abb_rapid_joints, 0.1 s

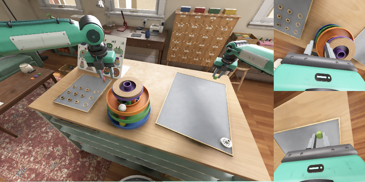R joints 94 49 -104 54 -86 75 -146, 748 -547 88, 13 -6 -99, -48 -88 -1, 23. L joints 111 39 -99 109 99 -85 66, 562 141 231, 14 -2 -99, -5 -100 1, 42. Torso joints 627. Base. Camera 137 -2 559, 70 0 -71, 0 -100 0
T_ROB_R: MoveAbsJ [94.0,48.9,-104.1,53.7,-85.5,75.1,-146.3], vmax, fine, tool0;
T_ROB_R: g_MoveTo 22.7;
T_ROB_L: MoveAbsJ [110.7,38.6,-98.5,108.6,99.3,-85.3,66.0], vmax, fine, tool0;
T_ROB_L: g_MoveTo 42.5;
Set_torso [626.6];
Set_base [0.0,0.0,0.0];

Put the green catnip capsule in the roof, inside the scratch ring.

T_ROB_R: MoveAbsJ [98.2,50.9,-104.2,63.2,-86.5,78.5,-140.4], vmax, fine, tool0;
T_ROB_R: g_MoveTo 17.9;
T_ROB_L: MoveAbsJ [108.5,44.1,-100.4,110.2,89.5,-78.0,59.6], vmax, fine, tool0;
T_ROB_L: g_MoveTo 35.5;
Set_torso [625.1];
Set_base [0.1,0.1,0.0];
